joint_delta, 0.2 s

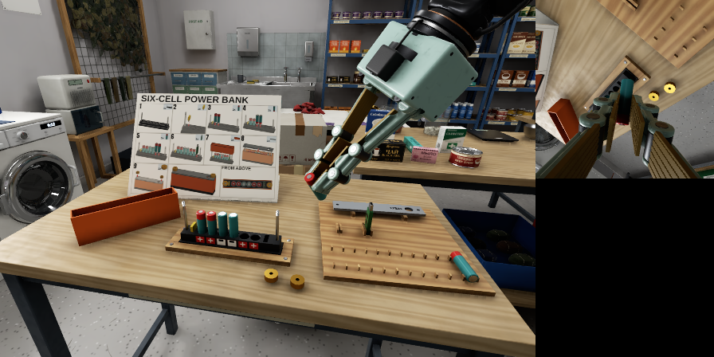R joints 60 39 120 84 28 8, 541 -571 177, 54 0 -84, -46 84 -30, 16. Torso joints 223. Base. Camera 552 -119 363, 17 -90 -40, -98 -19 1

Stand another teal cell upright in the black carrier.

R510523495573566482484 B500500500
